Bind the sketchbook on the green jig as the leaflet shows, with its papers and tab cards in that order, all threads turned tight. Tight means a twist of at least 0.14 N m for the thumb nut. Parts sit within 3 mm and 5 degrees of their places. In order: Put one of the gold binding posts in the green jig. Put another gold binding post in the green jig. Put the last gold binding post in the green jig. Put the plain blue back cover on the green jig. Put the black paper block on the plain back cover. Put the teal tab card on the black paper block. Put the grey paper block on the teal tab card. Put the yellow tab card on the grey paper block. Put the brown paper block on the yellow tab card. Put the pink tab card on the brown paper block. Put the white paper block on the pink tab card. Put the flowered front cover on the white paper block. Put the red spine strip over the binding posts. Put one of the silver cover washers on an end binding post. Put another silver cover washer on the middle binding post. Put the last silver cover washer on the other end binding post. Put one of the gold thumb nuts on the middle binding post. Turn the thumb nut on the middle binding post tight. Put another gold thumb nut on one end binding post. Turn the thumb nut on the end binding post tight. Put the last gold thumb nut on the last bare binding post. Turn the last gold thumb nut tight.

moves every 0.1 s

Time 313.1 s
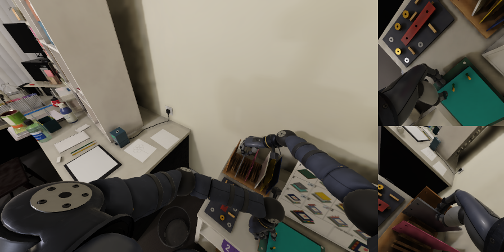C540 R579642364498599510418493557000t515539625i524554626m507554625r490541557l479541552e598576272 L582672281554570453553428454019t515470624i523436625m507436625r490459566l479461560e493610308

R500458500e515473495 L481467514508502496500
R499448500r500502499 L482460513515504492500t500496499i500502499m500502499l500500499
R500442499 L484455512522506489500t500499500i500501500m500502500l500501500e482495517
R501439499 L485452511525506487500t500495499i500502499m499502499l500500499e482504507
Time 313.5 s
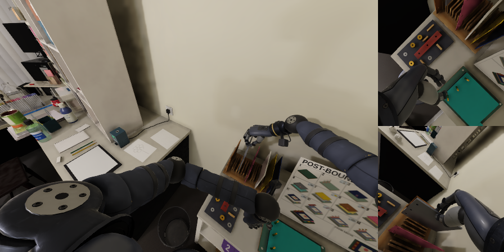C540 R579620364498599510418493557000t515539625i524554626m507555625r490542556l478542551e604563270 L575655287560572466542435436015t515468624i523438625m507437625r490459566l479461559e484607317

R502440496500502501500 L486451512527506487500t501491498i500505499m499504499r500500497l500500498e482508502
R508451482498509503500 L485451513527507487500t501486496i499507498m499506498l501500497e485501506
R516467466496515506500 L485451512527507487500t501490497r500500497l501499497e485498508
R522484454496520508500 L486452512528507486500t499508503i501496502m501497502r500500502l500500502e484499507
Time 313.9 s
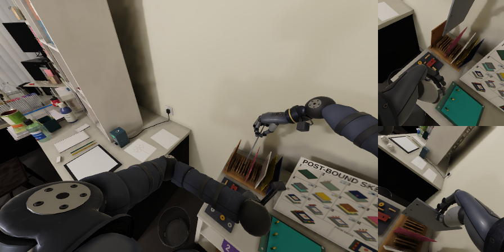C540 R583599356495600508426491567000t515539625i524554626m507555625r490543556l478542551e615550260 L569633294572568488523460411000t516456621i522444623m506443623r490459563l479461557e477608320

R524495449496522509500 L487453511527507487500t499512504i501494502r500500502l500500502e482503504
R523501446495523509500 L487457511524506488500t499511503e481506501
R520501447495523509500 L488464510521505489500r500500502l500500501e482506500
R516501446495522509500 L491475508515503492500e487502502
